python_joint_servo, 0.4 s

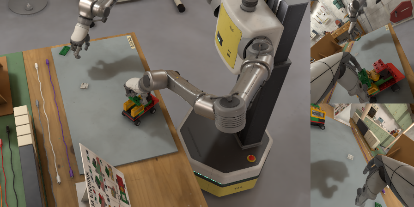R joints 68 62 -67 92 90 -48 -5, 736 -258 80, 0 1 -100, 68 73 1, 30, tips 14 18 123, 16 83 124, 6 47 80, -11 43 71. L joints 86 69 -90 128 74 -38 26, 573 122 126, 0 0 -100, -52 85 0, 28, tips 15 -19 122, 17 -80 123, 7 -48 68, -11 -46 61. Torso joints 601. Base. Camera 900 1288 1518, -22 -61 -76, -96 29 4
right.servo_j([1.179, 1.086, -1.175, 1.607, 1.573, -0.829, -0.085])
right.gripper.move(0.030)
right.move_thumb(0.014, 0.018, 0.123)
right.move_index(0.016, 0.083, 0.124)
right.move_middle(0.006, 0.047, 0.080)
right.move_ring(-0.011, 0.043, 0.071)
left.servo_j([1.498, 1.207, -1.566, 2.226, 1.294, -0.658, 0.458])
left.gripper.move(0.028)
left.move_thumb(0.015, -0.019, 0.122)
left.move_index(0.017, -0.080, 0.123)
left.move_middle(0.007, -0.048, 0.068)
left.move_ring(-0.011, -0.046, 0.061)
torso.move(0.601)
base.move(0.000, 0.000, 0.000)

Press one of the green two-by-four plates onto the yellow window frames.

right.servo_j([1.181, 0.947, -1.057, 1.079, 1.832, -1.012, -0.662])
right.gripper.move(0.031)
right.move_middle(0.006, 0.047, 0.081)
right.move_ring(-0.011, 0.043, 0.070)
left.servo_j([1.498, 1.208, -1.566, 2.227, 1.296, -0.657, 0.456])
left.gripper.move(0.013)
left.move_thumb(0.015, -0.027, 0.121)
left.move_index(0.018, -0.072, 0.121)
left.move_ring(-0.011, -0.045, 0.061)
